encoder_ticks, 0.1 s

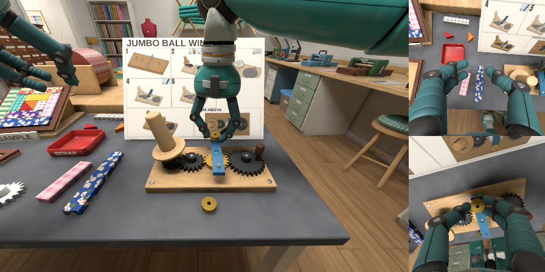R joints 76 25 -56 80 67 -98 163, 494 -24 73, 1 0 -100, -17 -99 0, 20, tips 0 -19 146, 12 18 147, -12 17 147. L joints 49 66 -26 137 -127 97 -24, 449 246 204, 58 1 -81, 2 -100 1, 31, tips 0 24 145, 12 -24 147, -12 -24 147. Torso joints 476. Base. Head 0 32. Camera 197 0 251, 85 0 -53, 0 -100 0
2910,2333,1416,2958,2809,930,3904,20,0,-19,146,12,18,147,-12,17,147,2601,2800,1755,3603,606,3149,1774,31,0,24,145,12,-24,147,-12,-24,147,476,0,0,2048,2049,2414

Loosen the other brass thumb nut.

2910,2331,1416,2956,2806,929,3913,17,0,-18,145,12,17,146,-12,14,146,2600,2800,1755,3602,606,3149,1773,31,0,25,146,12,-24,147,-12,-24,147,477,0,0,2048,2049,2414
